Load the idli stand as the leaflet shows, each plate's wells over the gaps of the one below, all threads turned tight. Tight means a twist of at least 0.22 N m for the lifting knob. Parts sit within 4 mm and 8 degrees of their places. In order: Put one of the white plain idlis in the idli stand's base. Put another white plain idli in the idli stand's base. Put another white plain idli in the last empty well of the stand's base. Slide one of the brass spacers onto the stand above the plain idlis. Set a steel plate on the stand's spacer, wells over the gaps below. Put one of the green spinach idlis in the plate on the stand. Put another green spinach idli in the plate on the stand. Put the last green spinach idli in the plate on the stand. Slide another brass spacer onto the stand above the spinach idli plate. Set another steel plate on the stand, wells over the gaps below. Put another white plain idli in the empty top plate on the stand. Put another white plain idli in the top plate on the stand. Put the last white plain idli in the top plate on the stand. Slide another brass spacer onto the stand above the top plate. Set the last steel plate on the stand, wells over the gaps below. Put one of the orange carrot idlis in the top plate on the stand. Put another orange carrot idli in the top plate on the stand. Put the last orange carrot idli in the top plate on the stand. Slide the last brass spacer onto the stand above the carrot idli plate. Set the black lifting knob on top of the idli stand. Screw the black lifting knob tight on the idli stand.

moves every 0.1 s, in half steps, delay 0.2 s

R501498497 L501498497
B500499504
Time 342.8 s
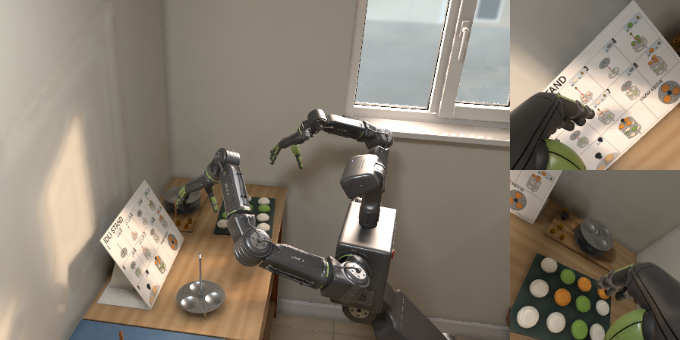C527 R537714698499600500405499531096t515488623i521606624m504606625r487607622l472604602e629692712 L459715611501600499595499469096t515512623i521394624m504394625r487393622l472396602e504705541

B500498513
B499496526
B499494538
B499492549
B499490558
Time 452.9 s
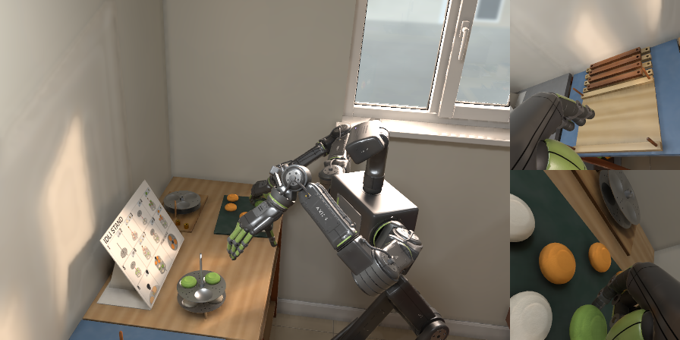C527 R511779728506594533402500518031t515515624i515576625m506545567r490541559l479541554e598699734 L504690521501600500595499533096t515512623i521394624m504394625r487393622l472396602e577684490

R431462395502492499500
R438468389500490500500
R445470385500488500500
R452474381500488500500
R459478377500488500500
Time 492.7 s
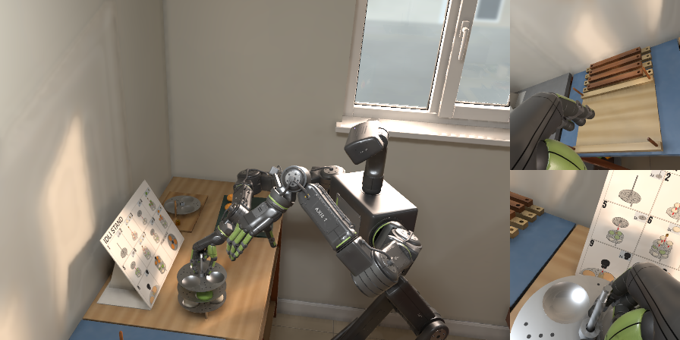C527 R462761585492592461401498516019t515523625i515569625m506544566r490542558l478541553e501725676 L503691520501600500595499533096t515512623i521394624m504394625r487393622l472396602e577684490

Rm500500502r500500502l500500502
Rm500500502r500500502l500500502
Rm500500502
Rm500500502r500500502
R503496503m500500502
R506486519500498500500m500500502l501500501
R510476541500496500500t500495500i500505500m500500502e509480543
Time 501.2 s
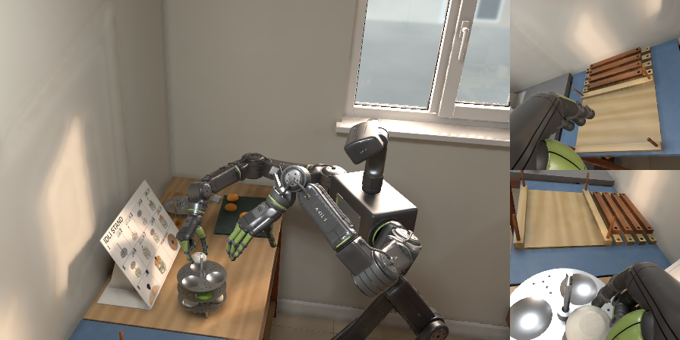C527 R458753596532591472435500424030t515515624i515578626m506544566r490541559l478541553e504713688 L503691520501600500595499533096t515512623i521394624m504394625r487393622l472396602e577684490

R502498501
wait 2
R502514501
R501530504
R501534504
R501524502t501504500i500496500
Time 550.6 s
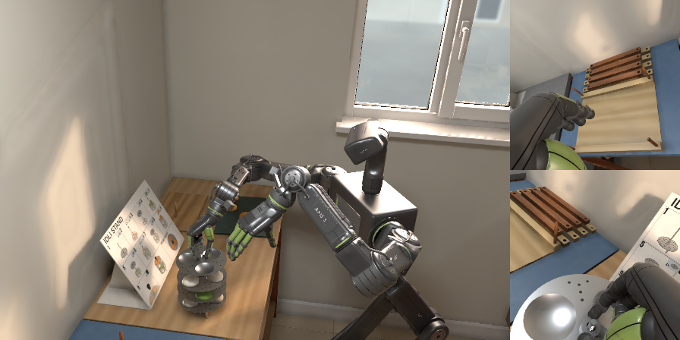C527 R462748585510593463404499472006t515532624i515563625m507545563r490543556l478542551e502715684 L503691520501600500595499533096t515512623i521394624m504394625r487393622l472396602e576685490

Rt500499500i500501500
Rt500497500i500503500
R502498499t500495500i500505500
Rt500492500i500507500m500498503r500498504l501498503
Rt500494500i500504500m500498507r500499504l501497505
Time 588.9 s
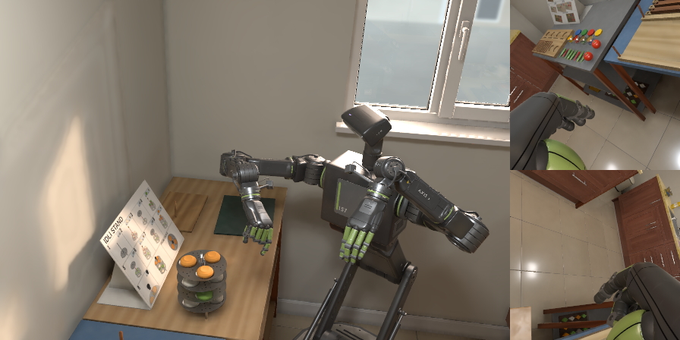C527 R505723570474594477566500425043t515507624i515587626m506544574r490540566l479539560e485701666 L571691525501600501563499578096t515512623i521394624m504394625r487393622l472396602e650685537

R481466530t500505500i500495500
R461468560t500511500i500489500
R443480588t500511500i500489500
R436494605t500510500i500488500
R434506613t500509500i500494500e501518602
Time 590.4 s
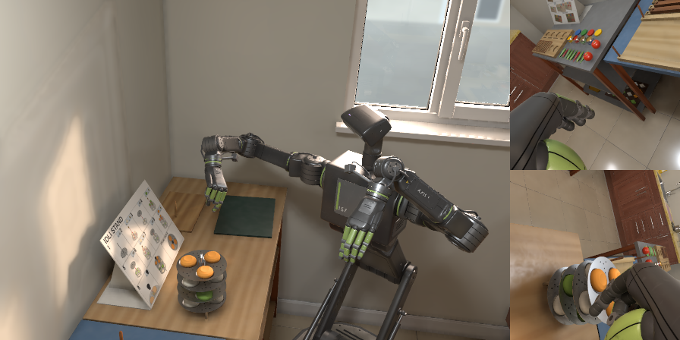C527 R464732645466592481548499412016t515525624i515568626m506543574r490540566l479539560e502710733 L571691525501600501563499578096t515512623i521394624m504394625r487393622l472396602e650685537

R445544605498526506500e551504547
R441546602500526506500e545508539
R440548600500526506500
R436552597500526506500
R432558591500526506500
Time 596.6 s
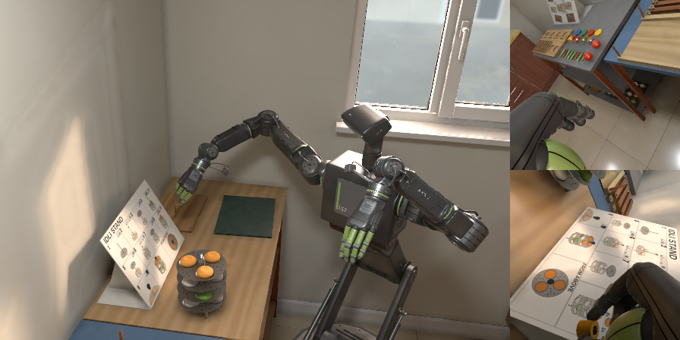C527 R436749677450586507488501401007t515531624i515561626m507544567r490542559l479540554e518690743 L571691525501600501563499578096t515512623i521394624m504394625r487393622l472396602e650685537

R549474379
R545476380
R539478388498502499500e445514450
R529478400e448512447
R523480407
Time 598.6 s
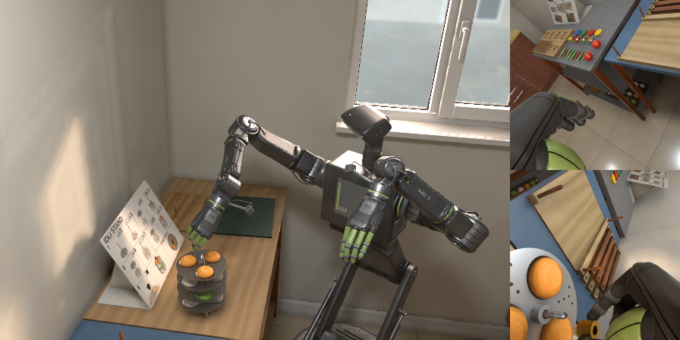C527 R458736585451587508485500401007t515531624i515561626m507544567r490542559l479540554e494671678 L571691525501600501563499578096t515512623i521394624m504394625r487393622l472396602e650685537

R499498504
hold
R501498502
hold
hold
R518498496
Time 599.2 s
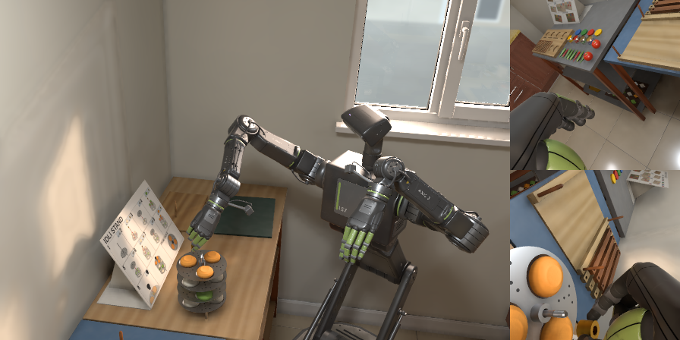C527 R458736585451587508485500401007t515531624i515561626m507544567r490542559l479540554e494672678 L571691525501600501563499578096t515512623i521394624m504394625r487393622l472396602e650685537

R531500494499500502500
R531502494e501498490
R524504496501500502500e496508493
R513506497e493514496
R504508501e492514498
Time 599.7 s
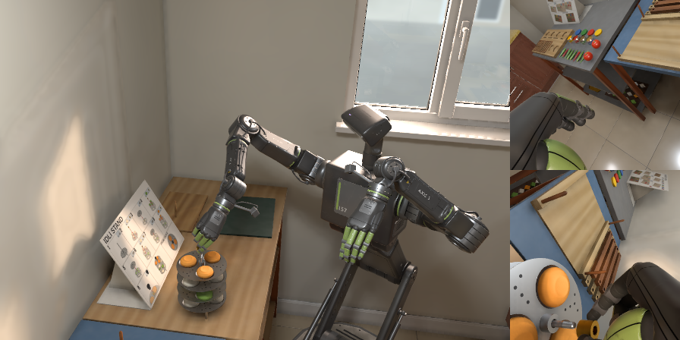C527 R464737583449586508485500401007t515531624i515561626m507544567r490542559l479540554e494671677 L572691525501600501563499578096t515512623i521394624m504394625r487393622l472396602e650685537

R501506502e494510498
R501506502
R502508501
R502506501
R501502502
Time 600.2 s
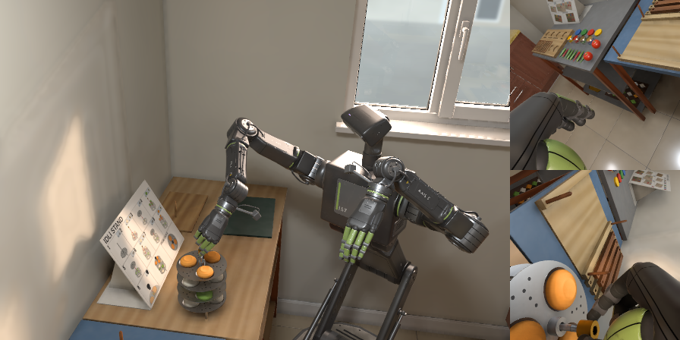C527 R464739583449586508485500401007t515531624i515561626m507544567r490542559l479540554e493673677 L571691525501600501563499578096t515512623i521394624m504394625r487393622l472396602e650685537

hold
hold
R502498501
R502500501
R502510501
R503520503
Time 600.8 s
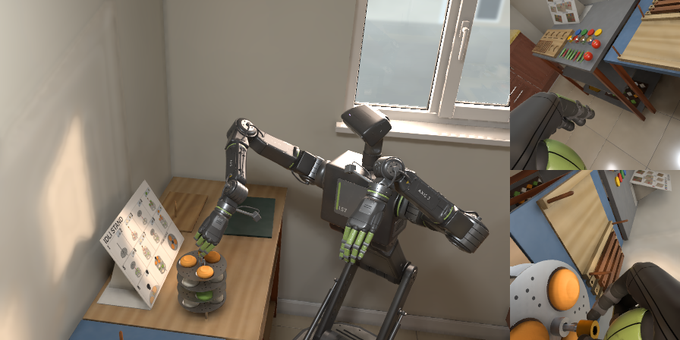C527 R464740583449586508485500401007t515531624i515561626m507544567r490542559l479540554e493674676 L571691525501600501563499578096t515512623i521394624m504394625r487393622l472396602e650685537

R503524503
R501520502t500504499i501495499
Rt500501500i500498500
R502500501t500499500i500501500
Rt500497500i499503500
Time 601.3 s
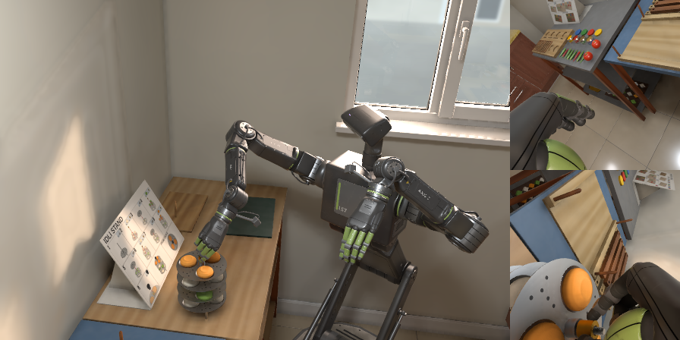C527 R464746583449586508485500401007t515531624i515561626m507544567r490542559l479540554e492676675 L571691525501600501563499578096t515512623i521394624m504394625r487393622l472396602e650685537

Rt500495500i499505500
Rt500491500i500511499m500500502r500499503l500500502
Rt500495500i500508499r500499505
Ri500504499m500500502
Rm500500505r500499503l500500502
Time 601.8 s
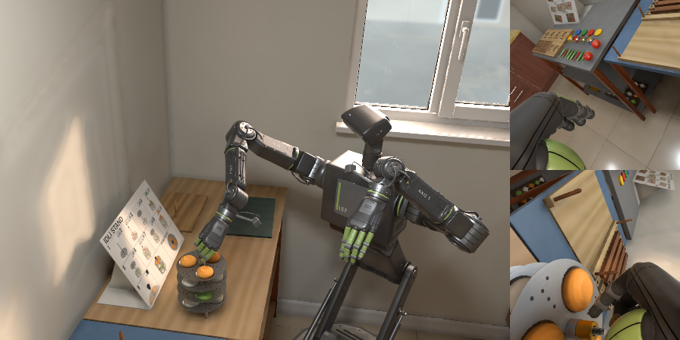C527 R464746583449586508485500401020t515522625i515571626m507544568r490541562l478540556e492676675 L571691525501600501563499578096t515512623i521394624m504394625r487393622l472396602e650685537

Rm500500505r500500502
Rm500500502r500500502l500500502
Rm500500502r500500501
hold
Rl501500501
hold
R499494502
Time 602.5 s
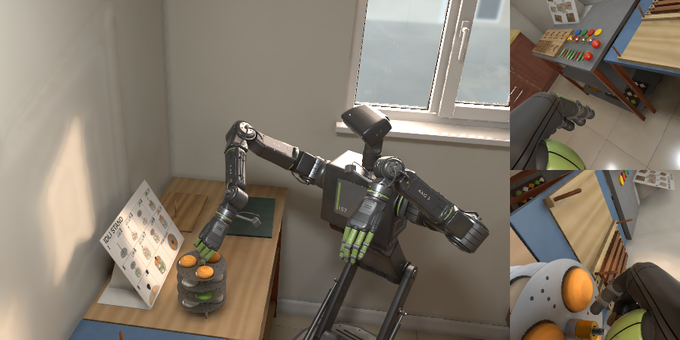C527 R464746583449586508485500401020t515522624i515571625m507543574r490540566l479540559e492676675 L571691525501600501563499578096t515512623i521394624m504394625r487393622l472396602e650685537

R492480508498502499500l500499501
R481466518498506499500t500494500i500506500
R467464545499514496500t500493500i500507500
R459470574500522494500i500506500
R463486600498530491500
R471502616496536491500
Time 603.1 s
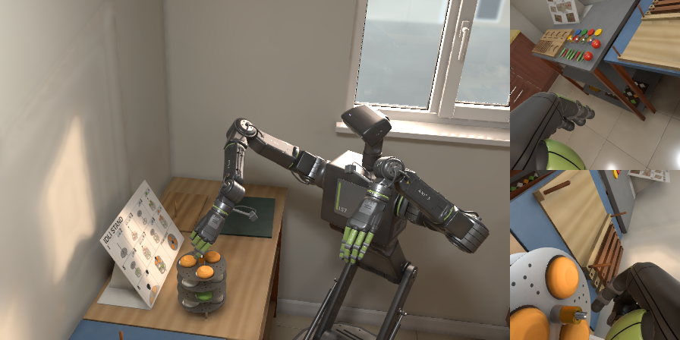C527 R458739590452587511477500403028t515517624i515577625m507544574r490540566l479539560e492675684 L572691525501600501563499578096t515512623i521394624m504394625r487393622l472396602e650685537

R480510621495540488500
R488514621495544488500e504548592
R490516622495546488500
R490516622492548490500
R490516620491548489500
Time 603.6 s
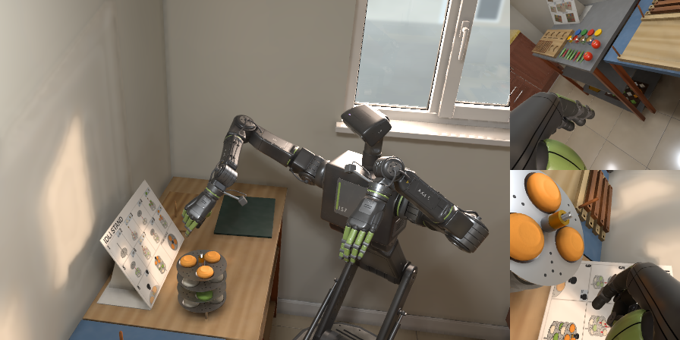C527 R452742623467592521444499417030t515516624i515578625m507544574r490540566l478539560e493686710 L571691525501600501563499578096t515512623i521394624m504394625r487393622l472396602e650685537

R489516617490548491500
R486518614490548491500
R484522612489548493500e532650536
R478526612491550495500
R471528614491550495500
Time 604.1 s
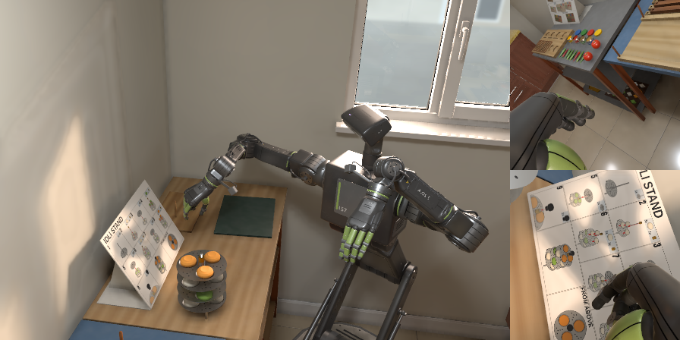C527 R449747652485597521416499446030t515516624i515578625m507544574r490540566l478539560e498714727 L571691525501600501563499578096t515512623i521394624m504394625r487393622l472396602e650685537

R459532613489548495500
R449538611488548497500
R439546604488548499500e525536507
R427550592489546501500e512518503
R418554579491542504500e497504495
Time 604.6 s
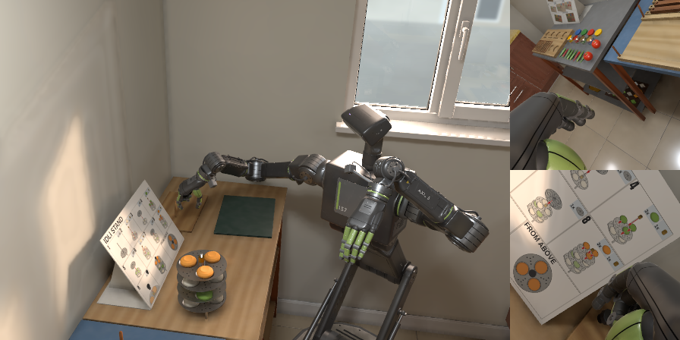C527 R440756681499599512401501488030t515516624i515578625m507544574r490540566l478539560e508742731 L571691525501600501563499578096t515512623i521394624m504394625r487393622l472396602e650685537

R413554568491538504500e485492488
R417550552493532504500e476484483
R426544538495524505500
R447530527497516505500
R466514518
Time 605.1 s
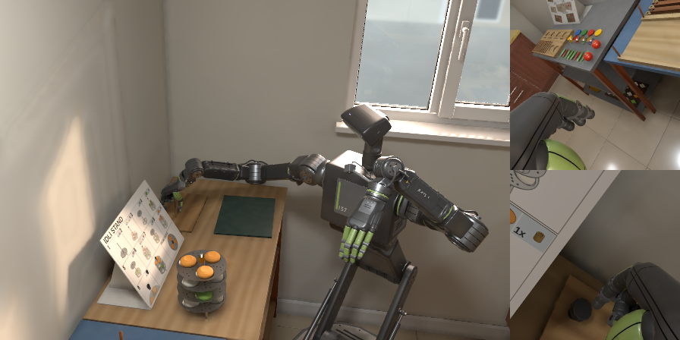C527 R418772700502600501403502525030t515516624i515578625m507544574r490540566l478539560e507742729 L571691525501600501563499578096t515512623i521394624m504394625r487393622l472396602e650685537

R485502510
R497496505501502502500
hold
hold
hold
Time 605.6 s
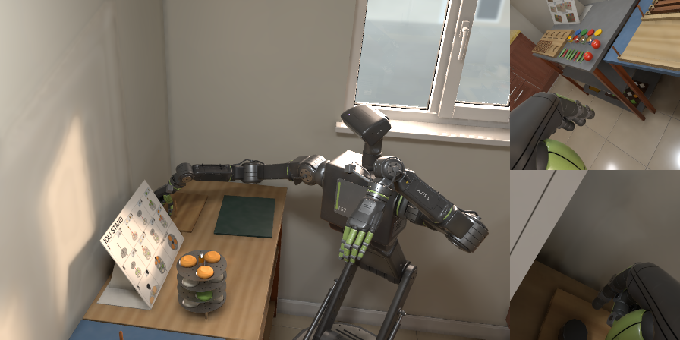C527 R409777704500600500405500532030t515516624i515578625m507544574r490540566l478539560e503740726 L571691525501600501563499578096t515512623i521394624m504394625r487393622l472396602e650685537

hold
R504496499
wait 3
Rt500499500i500502501m499500501
Rt500493501i502508502m499501512
Rt500484501i505517501m498512533
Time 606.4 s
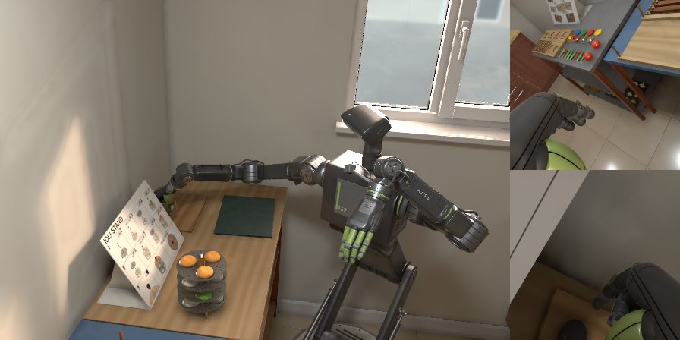C527 R409777704500600500405500532030t515516624i515578625m507544574r490540566l478539560e503740726 L571691525501600501563499578096t515512623i521394624m504394625r487393622l472396602e650685537

Rt500477499i506519499m499541546
Rt500480498i506518497m501554537
Ri504511498m502548516
Rm502527502
hold
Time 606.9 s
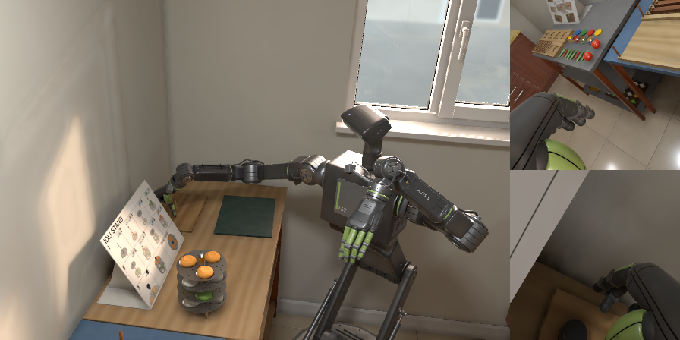C527 R409777704500600500405500532090t515490624i522603625m505589626r490540566l479539560e503740726 L571691525501600501563499578096t515512623i521394624m504394625r487393622l472396602e650685537

Rt500499500
hold
hold
R505512495t500513502i501488501m500488500
R508528492
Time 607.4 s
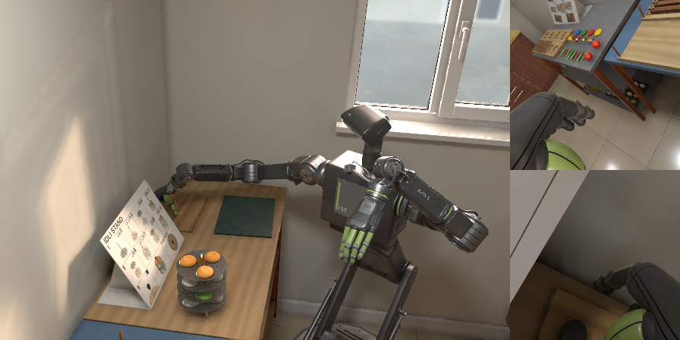C527 R409777704500600500405500532096t515488623i523604625m507606625r490540566l478539560e503740726 L571691525501600501563499578096t515512623i521394624m504394625r487393622l472396602e650685537

R508534494t500513501i500489500m500489500
R507528498i500492499m500488500
R504514501i500490500m500488500
R502502501t500496499i500496500m500495500
Rt500501499i500496500m500495500
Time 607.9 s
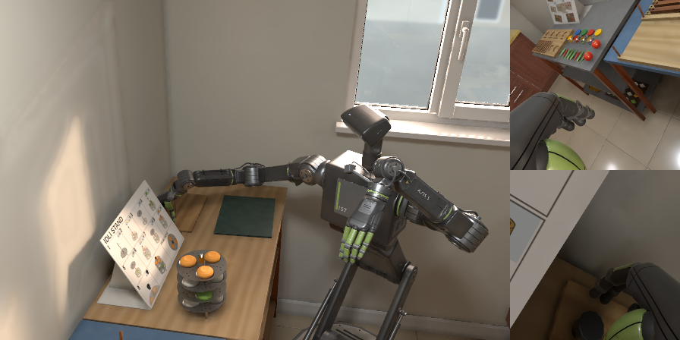C527 R410785703500600500405500532069t515504625i524588625m507588626r490540566l478539560e504744725 L571691525501600501563499578096t515512623i521394624m504394625r487393622l472396602e650685537

Ri500496500m500495500
hold
Rt500505500i500495500m500495500
Rt500506500i500495500m500495500
Rt500506500i500495500m500495500
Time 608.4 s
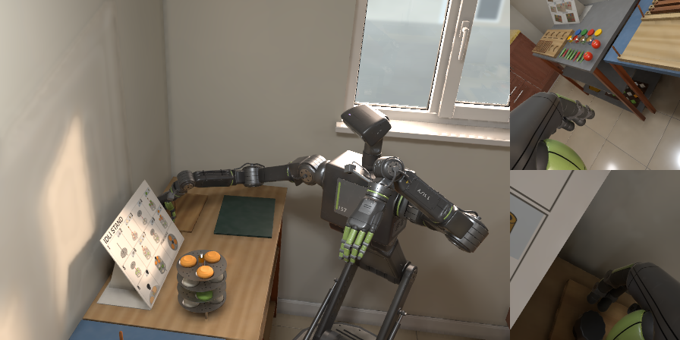C527 R410785703500600500405500532059t515505624i524580626m507579626r490540566l479539560e504744725 L571691525501600501563499578096t515512623i521394624m504394625r487393622l472396602e650685537

Rt500505500i500494500m500494500
Rt500505500i500494500m500494500
Rt500505500i500494500m500494500
Rt500505500i500494500m500494500
Rt500505500i500494500m500494500
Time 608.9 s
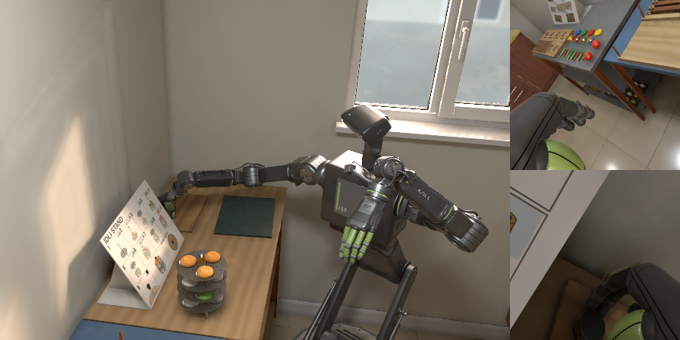C527 R410785703500600500405500532043t515513624i524571626m507571626r490540566l478539560e504744725 L571691525501600501563499578096t515512623i521394624m504394625r487393622l472396602e650685537

Rt500505500i500494500m500494500
Rt500505500i500494500m500494500
Rt500505500i500494499m500494499
Rt500501500i500493499m500499499
Rt500504500i500498500m500498499
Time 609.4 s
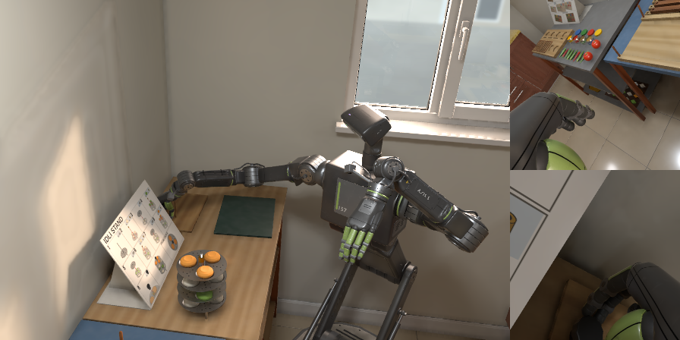C527 R410785703500600500405500532028t515519625i524562626m507562626r490540566l478539560e504744725 L571691525501600501563499578096t515512623i521394624m504394625r487393622l472396602e650685537

Rt501510498i499497499m500496498r500500498l500500498
Rr500500497l501500497
Rt501508499r500500497
Rr500500497l501501497
Rr500500497
